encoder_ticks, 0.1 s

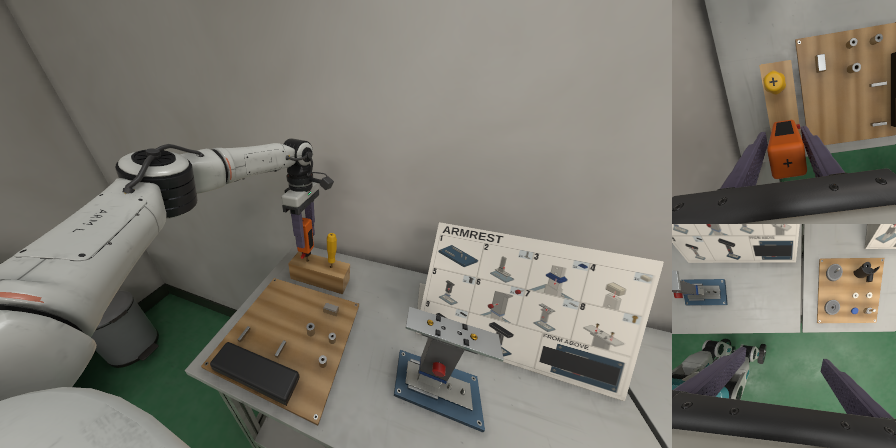R joints -8 115 31 111 -58 100 -148, 344 -375 331, 0 0 -100, 0 -100 0, 128. L joints 101 41 -109 51 -76 86 -73, 595 406 155, 0 -1 -100, -99 -15 0, 58. Torso joints 376. Base. Head 30 32. Camera 148 44 557, 74 42 -53, 49 -87 0
1962,3360,2396,3310,1384,3183,367,128,3195,2511,803,2623,1188,3021,1214,58,376,0,0,2048,2385,2411

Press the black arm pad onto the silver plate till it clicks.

1962,3359,2396,3309,1384,3183,367,128,3240,2500,815,2601,1189,3080,1205,80,376,0,0,2048,2383,2412
